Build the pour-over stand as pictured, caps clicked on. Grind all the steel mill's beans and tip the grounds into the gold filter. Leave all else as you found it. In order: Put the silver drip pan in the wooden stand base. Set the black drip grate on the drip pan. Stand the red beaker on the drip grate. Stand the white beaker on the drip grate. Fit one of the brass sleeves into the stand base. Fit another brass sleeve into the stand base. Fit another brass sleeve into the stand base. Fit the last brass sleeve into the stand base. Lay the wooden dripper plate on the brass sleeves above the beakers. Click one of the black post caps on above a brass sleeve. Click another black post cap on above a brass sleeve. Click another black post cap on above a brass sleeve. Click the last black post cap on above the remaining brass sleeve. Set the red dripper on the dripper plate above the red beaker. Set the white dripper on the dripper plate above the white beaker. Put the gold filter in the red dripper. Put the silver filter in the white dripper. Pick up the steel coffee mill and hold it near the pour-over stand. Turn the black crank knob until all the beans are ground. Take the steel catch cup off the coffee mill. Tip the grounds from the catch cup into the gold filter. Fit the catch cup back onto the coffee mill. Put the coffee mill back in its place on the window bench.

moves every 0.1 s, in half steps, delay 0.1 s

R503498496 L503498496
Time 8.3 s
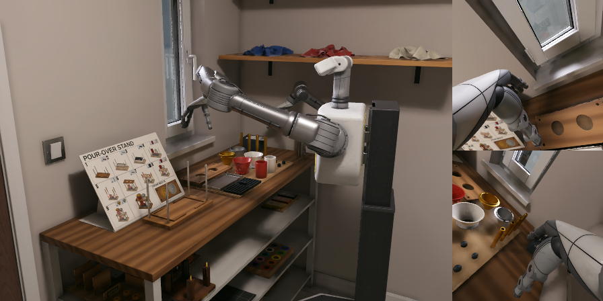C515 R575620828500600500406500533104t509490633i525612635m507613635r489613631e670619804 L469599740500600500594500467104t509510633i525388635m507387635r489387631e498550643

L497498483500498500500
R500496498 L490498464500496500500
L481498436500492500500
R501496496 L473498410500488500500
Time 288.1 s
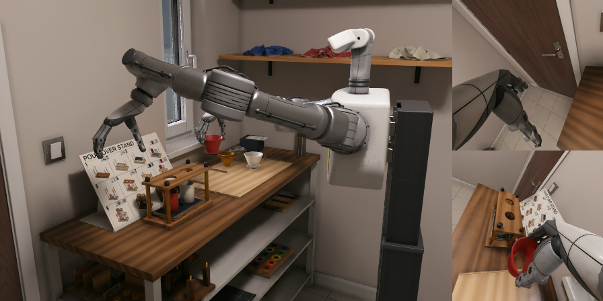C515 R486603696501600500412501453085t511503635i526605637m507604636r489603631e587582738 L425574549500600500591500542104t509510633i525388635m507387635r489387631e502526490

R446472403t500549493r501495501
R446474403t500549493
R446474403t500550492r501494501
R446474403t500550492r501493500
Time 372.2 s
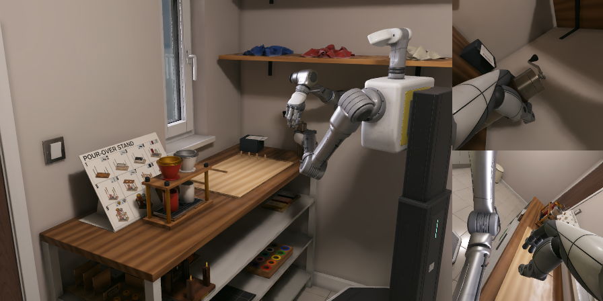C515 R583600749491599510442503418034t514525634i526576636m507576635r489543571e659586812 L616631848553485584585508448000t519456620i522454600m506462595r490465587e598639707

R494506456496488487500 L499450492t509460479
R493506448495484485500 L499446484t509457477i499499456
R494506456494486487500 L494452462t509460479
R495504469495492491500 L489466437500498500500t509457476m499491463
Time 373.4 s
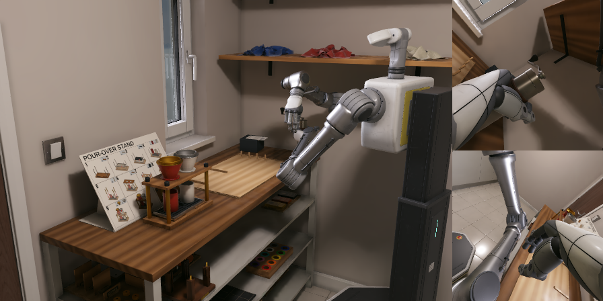C515 R581602737503600504453505412034t514525634i526576636m507576635r489543571e649587805 L608618805548486586588506452000t519456620i522454600m506463595r490465587e568638669

L482500393t509460479m500490463
L482502397500498502500t509457477m500493462
L485502410t508460479
R502498500 L489500427t509457477m500490461
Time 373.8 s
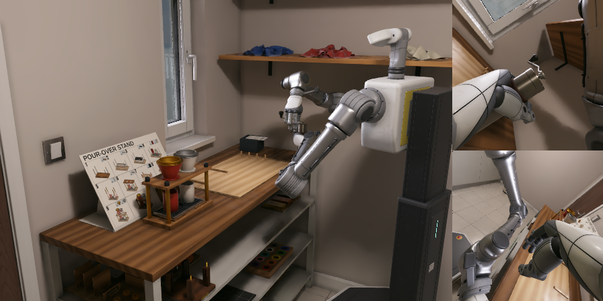C515 R581602737503600504453505412034t514525634i526576636m507576635r489543571e649587805 L604618785547487587588505454000t519456620i522454600m506463595r490465587e566638653

L493500448t509460479m500490463
L496500467500500500500t509457477m500493462
L499498482t509460479
L499498492t509457477m500490461
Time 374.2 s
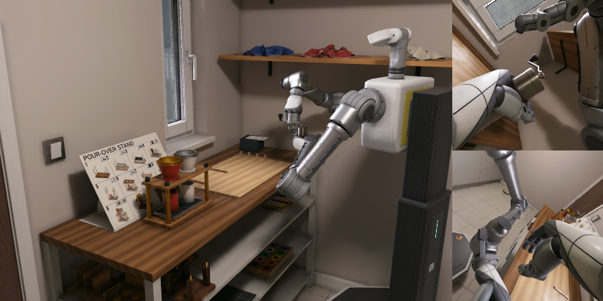C515 R581602737503600504453505412034t514525634i526576636m507576635r489543571e649587805 L601619773546486588589505454000t519456620i522454600m506463595r490465587e565636639

Lt509460479m500490463r502492465
Lt509457476m500493462
Lt509460479
Lt509457477m500490461
Lt508460479m500490463
Lt509457477m500493462
Lt509460479
L506500501t509457477m500490461
Lt509460479m500490463
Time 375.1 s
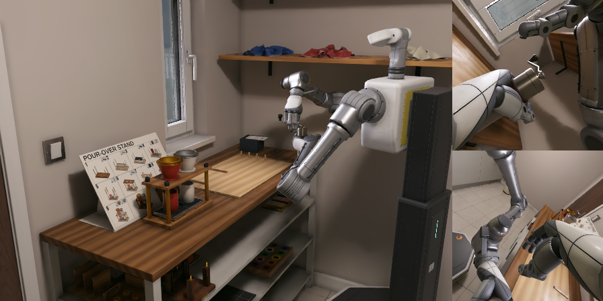C515 R581602737503600504453505412034t514525634i526576636m507576635r489543571e649586805 L601619772546486588589505454000t519456620i522454600m506463595r490465587e566636638

Lt509457477m500493462
Lt509460479
Lt509457476m500490461
Lt509460479m500490463
Lt509457477m500493462 B500503501
Lt508460479 B499508503
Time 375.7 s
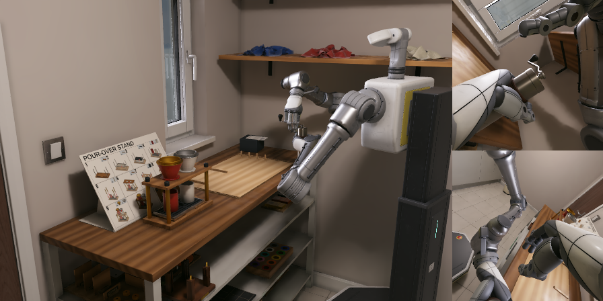C515 R581602737503600504454505412034t514525634i526576636m507576635r489543571e649586804 L601619772546486588589505454000t519456620i522454600m506463595r490465587e566636638

Lt509457477m500490461 B498514505
Lt509460479m500490463 B498520507
Lt509457477m499493462 B498526510
Lt509460479 B497531512
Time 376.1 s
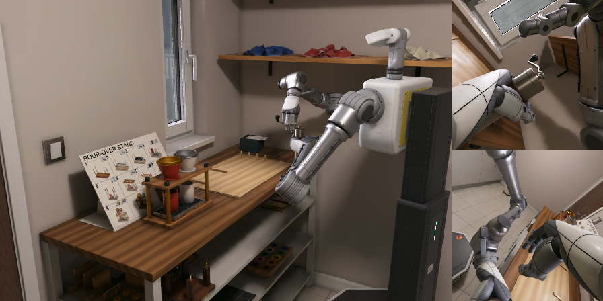C515 R575602729502600504455505411034t514525634i526576636m507576635r489543571e641586798 L594619765544486589590505456000t519456620i522454600m506463595r490465587e561637630

Lt509457477m500490461 B496536514
Lt509460479m500490463 B495541515
Lt509457476m500492462 B495546517
Lt509460479m500493462 B494551519
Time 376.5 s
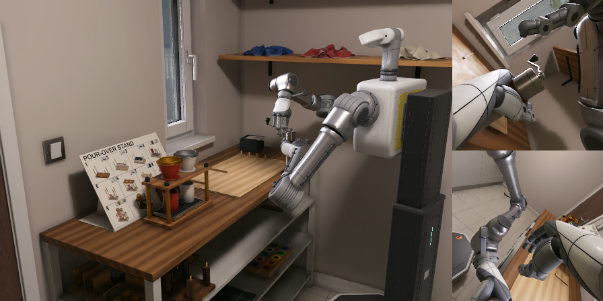C515 R562602712502600504459505409034t514525634i526576636m507576635r489543571e625586783 L580619748540486590591505460000t519456620i522454600m506463595r490465587e553637612

Lt509457477m500490461 B493555521
Lt508460479m500490463 B493558522
Lt509457477m500492462 B493562524
Lt509460479m500493462 B492565525
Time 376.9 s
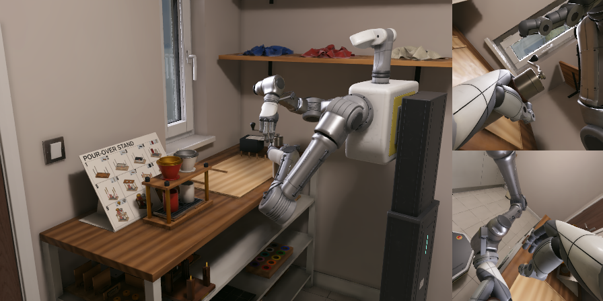C515 R544602685502600504465505406034t514525634i526576636m507576635r489543571e603586760 L559619722535486593594505466000t519456620i522454600m506463595r490465587e541636585

Lt509457477m500490461 B492568526
Lt509460479m500490463 B492570527
Lt509457477m500492462 B491572527
Lt509460479m500493462 B491573527
